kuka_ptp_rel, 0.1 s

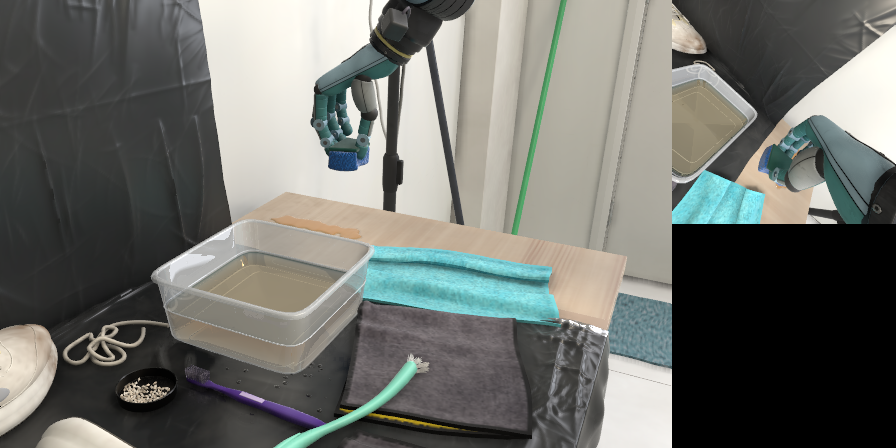R joints -12 21 1 125 37 -4 -34, 760 69 179, 0 0 -100, 99 16 0, 19, tips 16 26 126, 21 60 126, 4 60 126, -13 55 122, -28 55 109. Torso joints 590. Camera 369 835 428, 43 -82 -39, -88 -47 0

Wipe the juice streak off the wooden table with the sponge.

PTP_REL {A1 3.07, A2 0.82, A3 0.99, A4 0.23, A5 -1.14, A6 -0.89, A7 0.71}
GRIP(3.9)
